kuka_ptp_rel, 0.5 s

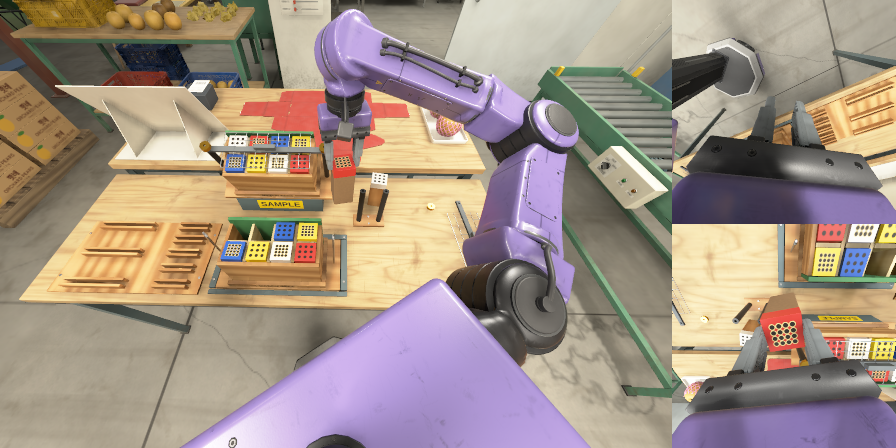R joints 108 61 94 110 -25 -134 122, 449 -255 318, 0 0 -100, 35 94 0, 51. L joints 129 99 84 131 3 -164 42, 310 384 322, 0 0 -100, 94 35 0, 26. Torso joints 769. Base. Head -31 57. Camera 111 -36 664, 47 -28 -83, -51 -86 0

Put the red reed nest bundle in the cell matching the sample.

R: PTP_REL {A1 1.33, A2 -20.41, A3 -1.16, A4 -10.96, A5 -1.39, A6 5.00, A7 11.44}
R: GRIP(46.7)
L: PTP_REL {A1 0.03, A2 0.01, A3 -0.05, A4 0.01, A5 -0.06, A6 0.05, A7 -0.04}
